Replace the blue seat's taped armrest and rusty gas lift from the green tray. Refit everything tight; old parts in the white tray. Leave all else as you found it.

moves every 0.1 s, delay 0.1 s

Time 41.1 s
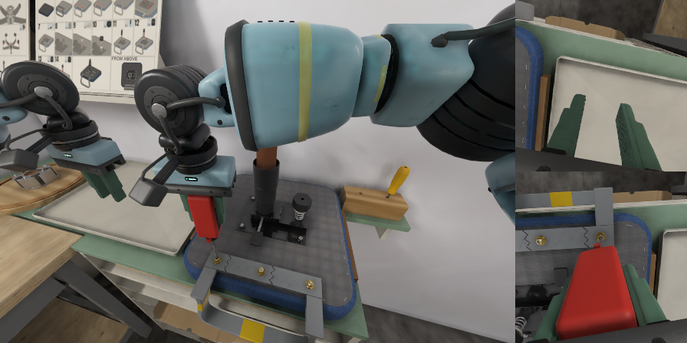C535 R478565301500600503400500507042e554504285 L421562316500600500403500526032e372521259 E500535

hold
R500508500
R500507500
hold
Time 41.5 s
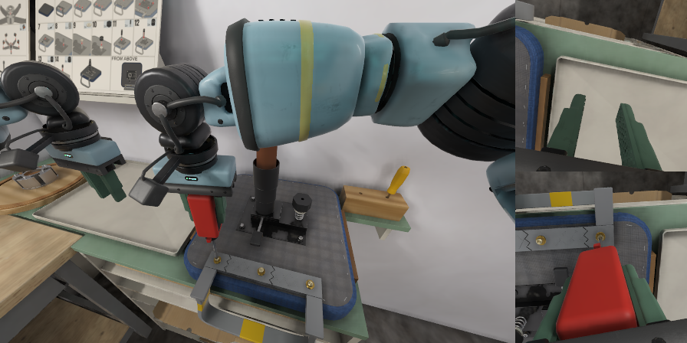C535 R478564301500600503400500507042e554504285 L421562316500600500403500526032e372521259 E500535

hold
hold
hold
hold
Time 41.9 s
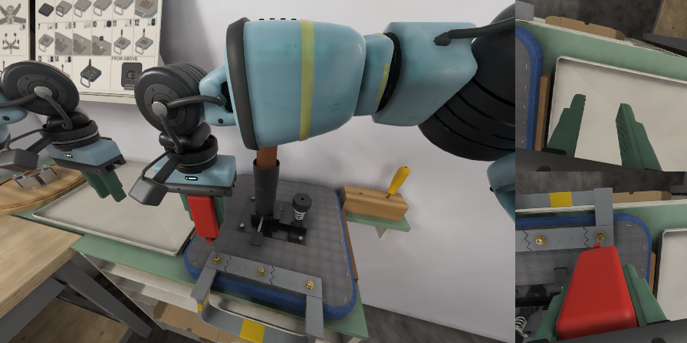C535 R478564301500600503400499507042e554504285 L421562316500600500403500526032e372521259 E500535

hold
R500507501
hold
hold
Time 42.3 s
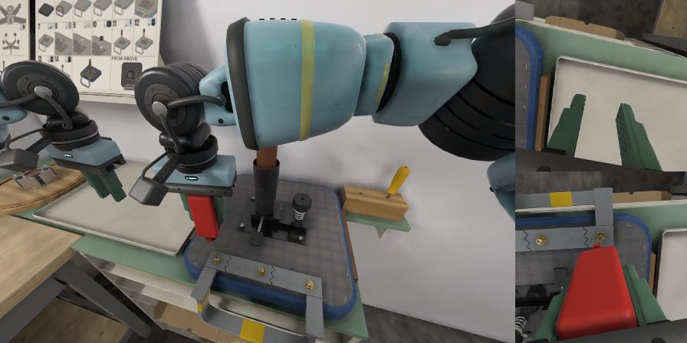C535 R478564301500600502400499507042e554504285 L421562316500600500403500526032e372521259 E500535

hold
hold
hold
hold
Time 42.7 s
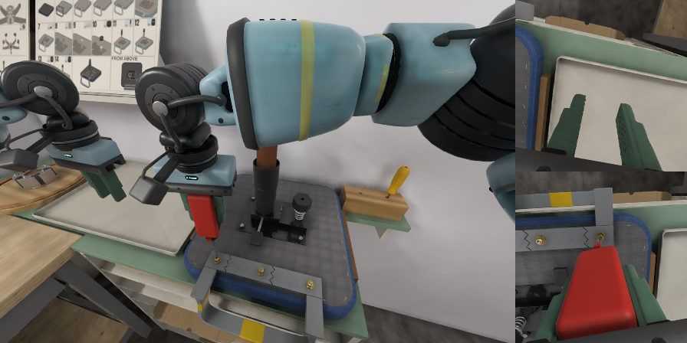C535 R478564301500600502400499507042e554504285 L421562316500600500403500526032e372521259 E500535

R503495499e501493496
R508484498
R525484494
R540493489
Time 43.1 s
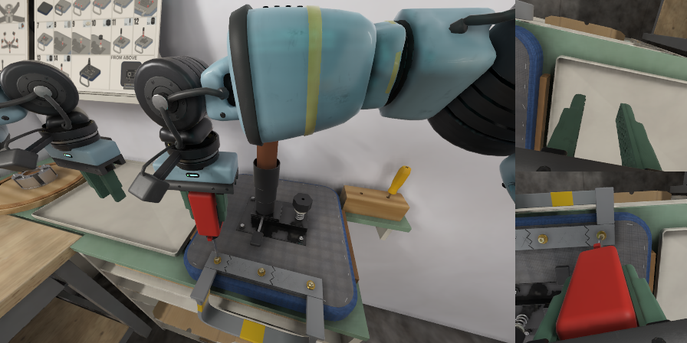C535 R480560300500600502400500506042e559500283 L421562316500600500403500526032e372521258 E500535

R549500488
R549501489e548496493
R548501489e547497490
R548500488e547499488
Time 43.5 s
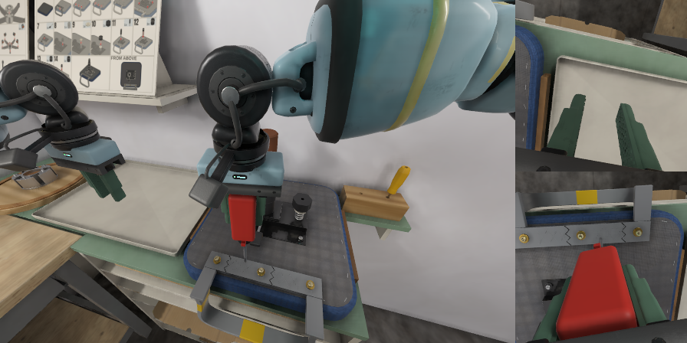C535 R500560296499600502400499506042e580499280 L421562316500600500403500526032e372521259 E500535

R548500488e547502486
R549501488e547504483
R549501488e546507481
R545500489e543508480
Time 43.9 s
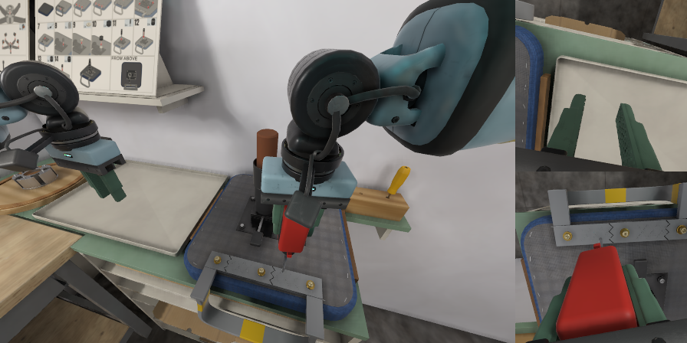C535 R521561290500600502400499506042e600501273 L421562316500600500403500526032e372521259 E500535

R528500493
hold
hold
hold
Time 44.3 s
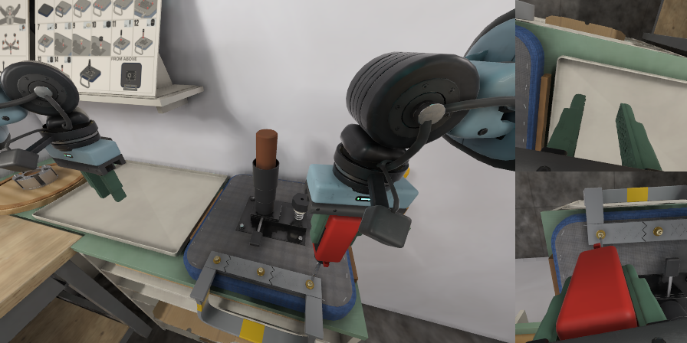C535 R531561288500600502400500506042e607502270 L421562316500600500403500526032e372521259 E500535

hold
hold
R501504499
R500509498
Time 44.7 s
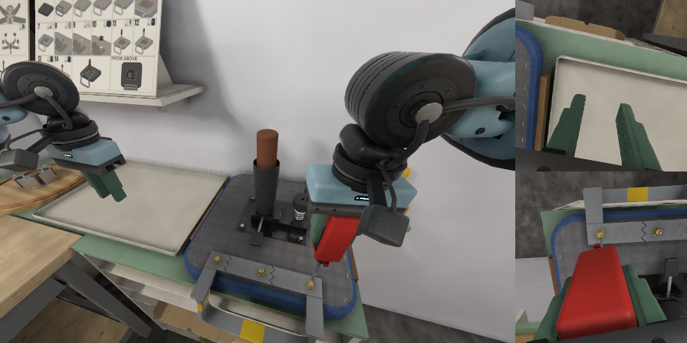C535 R531561288500600502400500507042e607503270 L421562316500600500403500526032e372521259 E500535

R500507498
R500502499
R500506500
R500511500
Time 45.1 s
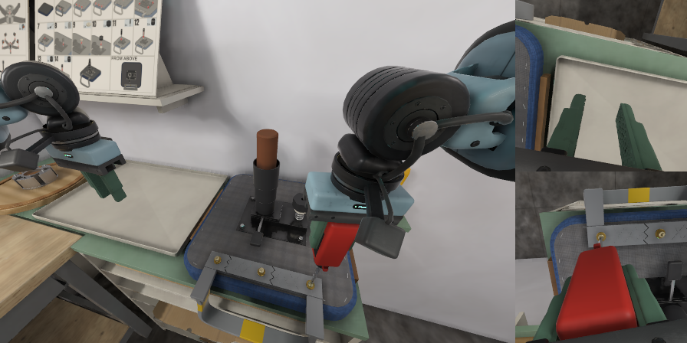C535 R531564288500600502400500507042e607504271 L421563316500600500403500526032e372521259 E500535

R500509499
hold
hold
R501508500
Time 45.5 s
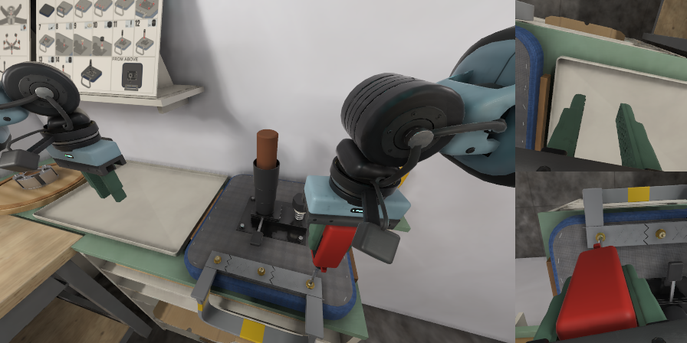C535 R531565288500600503400500507042e607504272 L421563316500600500403500526032e372521259 E500535

R501508500500498500500
hold
hold
hold
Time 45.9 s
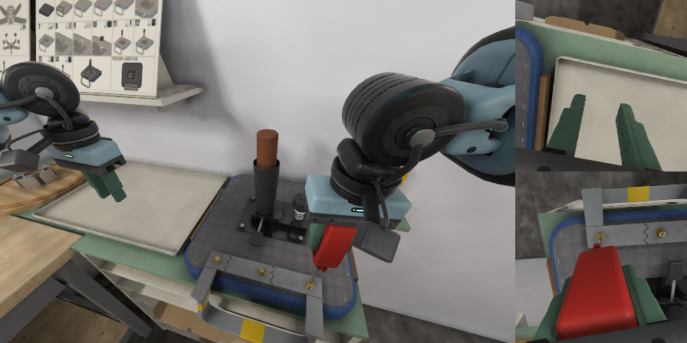C535 R531565288500600503400499507042e607504272 L421563316500600500403500526032e372521259 E500535

hold
R501507501
hold
hold
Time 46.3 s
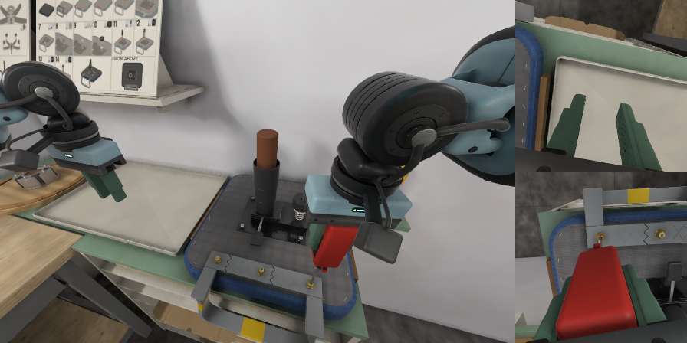C535 R531565288500600503400499506042e607504272 L421563316500600500403500526032e372521259 E500535

R500507500
hold
hold
hold
